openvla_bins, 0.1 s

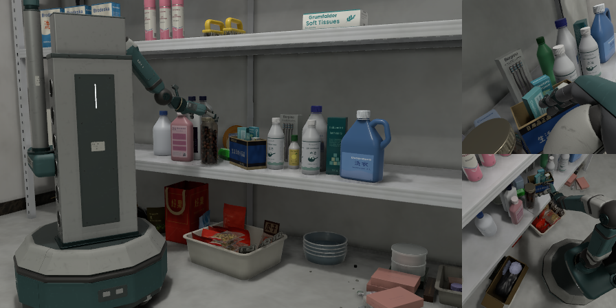R -122 -165 2043, 25 40 88, 95 8 -31, 96, tips 15 -12 123, 21 106 124, 4 106 126. Camera 807, 0 -99 -15

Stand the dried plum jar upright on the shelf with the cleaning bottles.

done
